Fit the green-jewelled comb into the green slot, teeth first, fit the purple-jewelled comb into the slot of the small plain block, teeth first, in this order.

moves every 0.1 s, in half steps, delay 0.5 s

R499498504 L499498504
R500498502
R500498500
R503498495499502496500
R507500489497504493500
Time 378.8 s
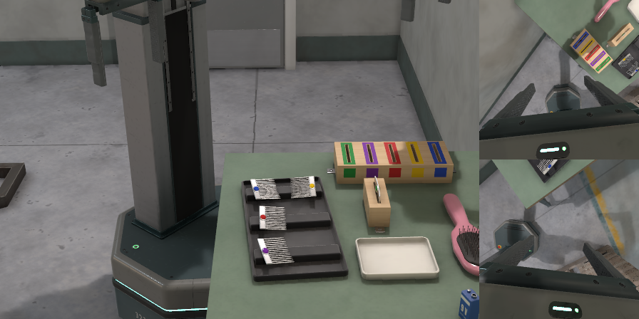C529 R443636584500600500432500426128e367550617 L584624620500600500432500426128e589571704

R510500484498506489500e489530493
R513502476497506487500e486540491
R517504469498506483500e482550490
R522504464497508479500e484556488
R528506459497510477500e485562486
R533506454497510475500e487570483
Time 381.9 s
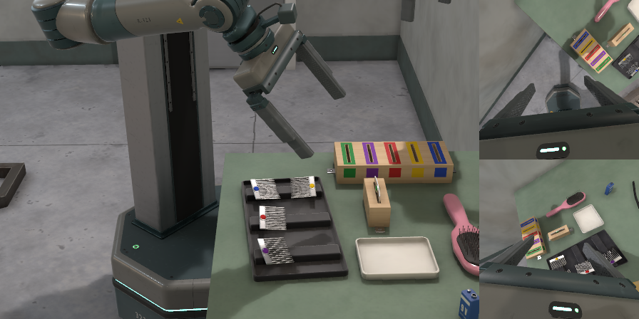C529 R532644541558581504458534416128e423606584 L584624620500600500432500426128e589571705

R535472510482470525500e595444513
R527470508483472523500e585444515
R519468506485476521500e579446515
R514466503486480517500e566454515
R509468504488484516500e558462515
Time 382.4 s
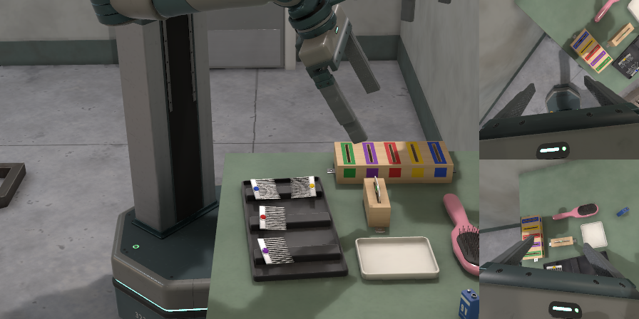C529 R547640543544590505476517404128e445595583 L584624620500600500432500426128e589571705

R505474503489486512500e546470512
R503478503492490510500
R503484503494492507500
hold
hold
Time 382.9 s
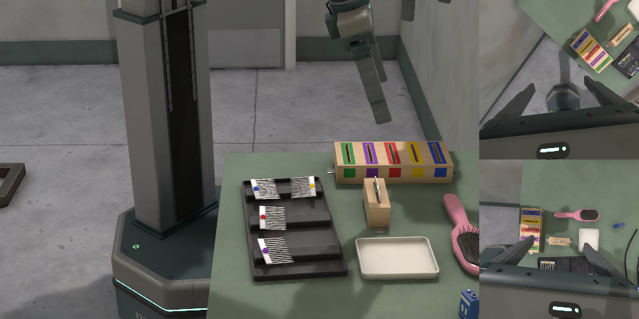C529 R551635544532595502490505401128e456586585 L584624620500600500432500426128e589571704

R499496504
hold
hold
hold
hold
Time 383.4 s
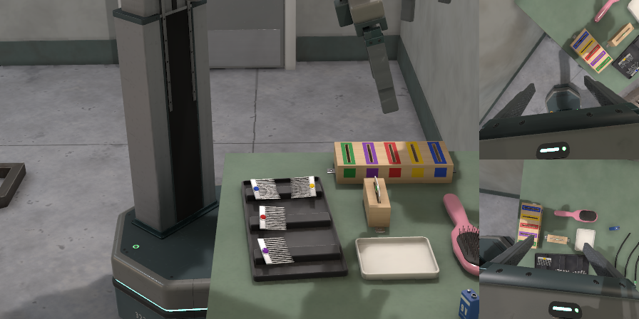C529 R552632543526597499497500400128e462581587 L584624620500600500432500426128e589571704

R499496506
R498494508
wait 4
R501500504 L499500504
R501508504e512512503 L499508504e495516495
R499522506e512526503 L499522504e495530495
R499538504e510542502 L501540504e495546495
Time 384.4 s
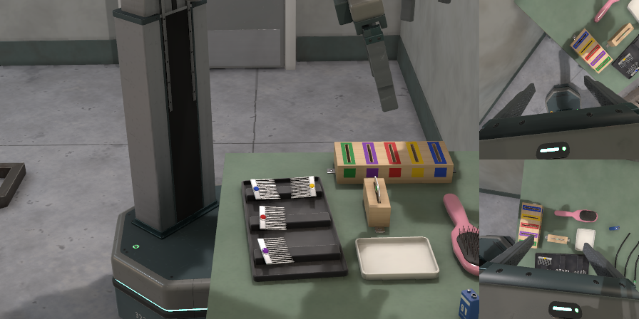C529 R552631544526597499496500400128e461580587 L584624620500600500432500426128e589571704

R499552504e510554502 L502554502e497556495
R499554504e510554502 L502554502e497554495
R499552504e510554502 L499552504e497554495
R499548504e510552502 L499550504e495552495
R499544504e512552503 L499546504e495552495
R499544504e512550503 L499546504e495552495
R499544504e512550503 L499544504e495552495
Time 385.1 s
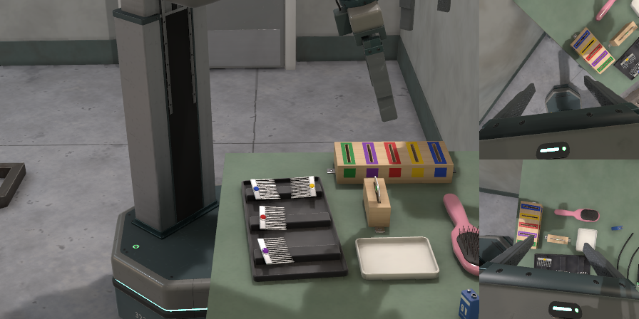C529 R552638544526597499497500400128e461588587 L584631620500600500432500426128e590579704

R499548504e510552502 L499548504e495554495
R499546504e510552502 L499546504e495552495
R499544504e512550503 L499544504e495550495
R499544504e512550503 L499544504e495550495
R499544504e512550503 L499546504e495552495
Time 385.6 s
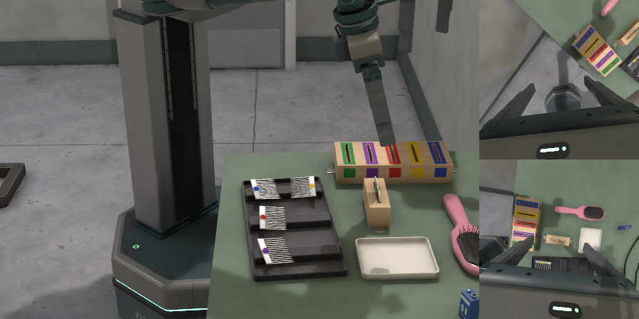C529 R552648544526597499497500400128e461596587 L584640620500600500432500426128e590587705

R499546504e512552503 L499548504e495554495
R500546502e512554503 L500548502e493556494
R500548502e512554503 L500548502e493556494
R499542504e512552503 L500542502e493552494
R499530504e511542505 L499532504e493542494
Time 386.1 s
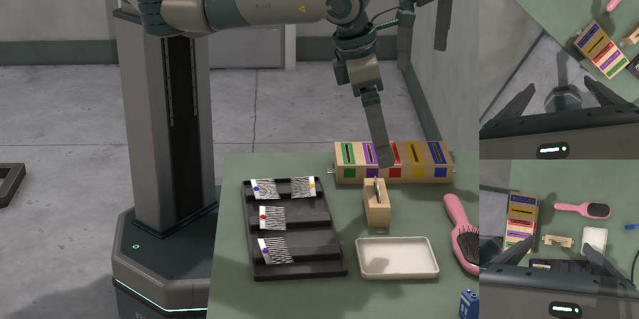C529 R552658544526597499497500400128e461606587 L584650620500600500432500426128e590596705

hold
R499504504
hold
hold
hold
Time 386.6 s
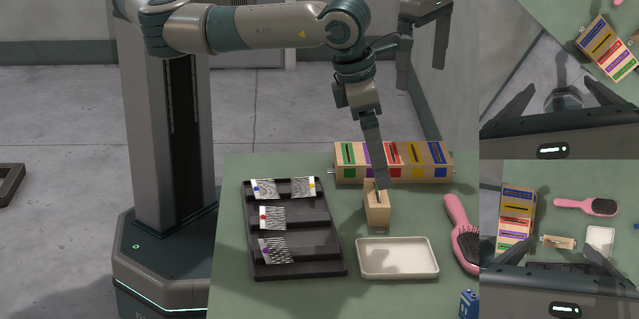C529 R552669544526597499496500400128e461618587 L584661620500600500432500426128e589608704

hold
R501498504500500500460
R501500504500500500460
R499502504500500500474
R500508502
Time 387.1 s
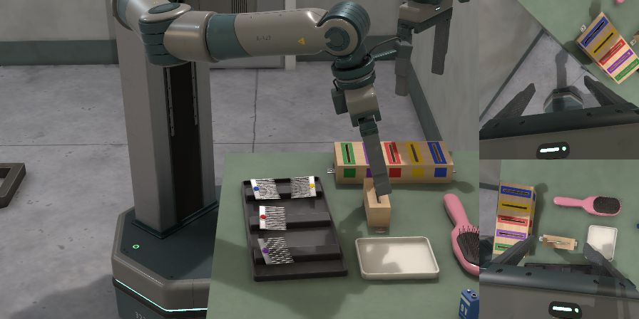C529 R552670544526597499497500400128e461619587 L584662620500600500432500426128e589609704

R500512502
R500518502
R499522504
R499524504498500500500
R500526502
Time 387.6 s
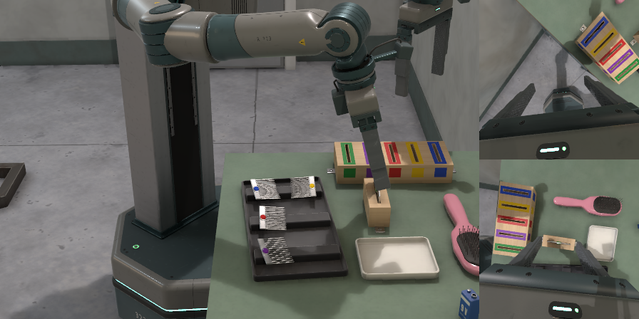C529 R552671544526597500497500400088e462619587 L584662620500600500432500426128e589610704

R500524502
R500520502
R500514502
R500508502
hold
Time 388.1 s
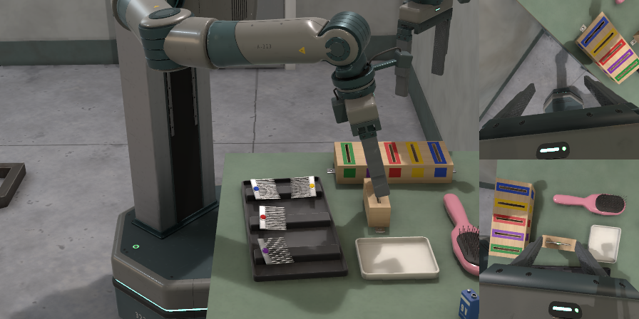C529 R552675544526597499497500400084e461622587 L584662620500600500432500426128e589610704

hold
R499498504500500500460
R499498504500500500460
R499498504500500500460
R499498504500500500490
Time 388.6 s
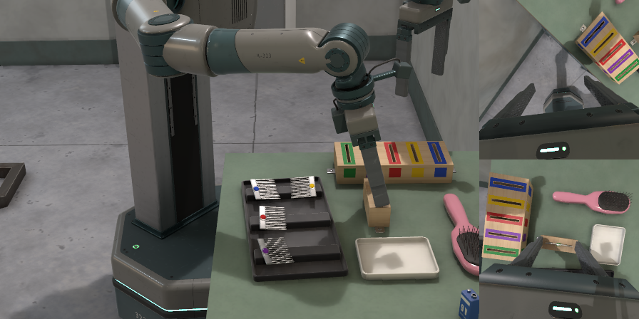C529 R552679544526597499497500400084e461624586 L584662620500600500432500426128e589610704

R499498504500500500490
R499498504500500500490
hold
hold
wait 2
R500494502
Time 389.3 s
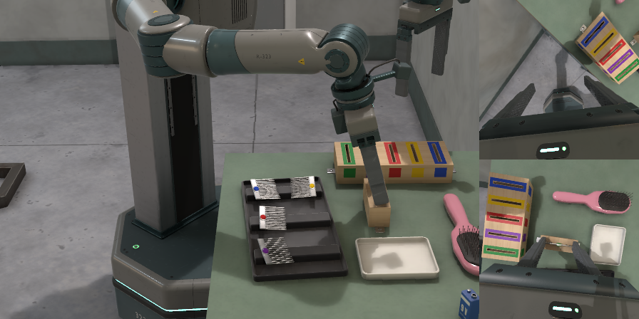C529 R552679544526597499497500400069e460624586 L584662620500600500432500426128e589610704

R500486502
R500470502
R499456504
R499444504
R499438506
R496440518
R494446538e487474501
R486460571e462480494
R478474600e443488489
R473486623
